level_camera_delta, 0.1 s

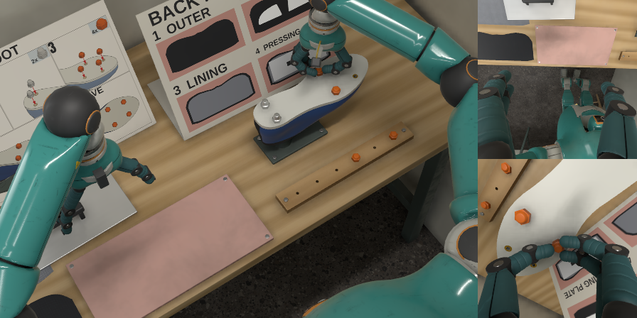R 122 1248 970, 0 100 0, -98 0 19, 6, tips 0 -13 130, 12 11 131, -12 10 132. L -246 1029 559, 0 100 0, 86 0 52, 126, tips 0 75 145, 12 -74 147, -12 -74 147. Base. Camera 1386, -3 85 52, 100 4 0

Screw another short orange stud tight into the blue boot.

R500500500500559501494t500512492i500489494m500489493 L500499500
